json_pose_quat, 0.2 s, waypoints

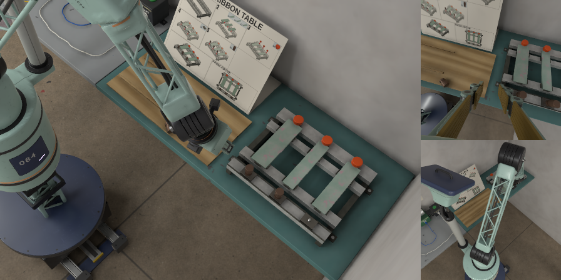R 611 379 138, -4 42 -91, 99 13 1, 47. Base. Camera 1019 -207 1349, -31 41 -86, 75 66 5
{"arm": {"position": [0.611, 0.379, 0.138], "rotation": [0.158, -0.642, -0.736, -0.148], "gripper": 0.047}, "base": [0.000, 0.000, 0.000]}

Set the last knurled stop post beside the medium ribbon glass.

{"arm": {"position": [0.561, 0.375, 0.139], "rotation": [0.235, -0.530, -0.800, -0.152]}}
